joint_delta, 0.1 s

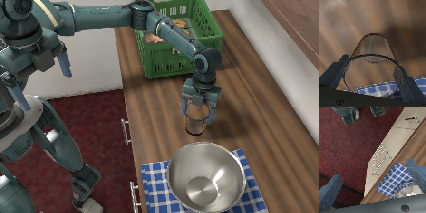R joints 122 7 -79 100 -55 98 -82, 285 47 1250, 0 0 -100, 0 100 0, 110. L joints 68 60 -70 80 88 -85 -60, 507 372 968, 2 -17 -99, 98 19 -1, 79. Torso joints 462. Camera 748 -182 1701, -38 54 -75, 83 56 -1

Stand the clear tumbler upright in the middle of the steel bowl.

R500501500501500500501500 L525502513509506466516492
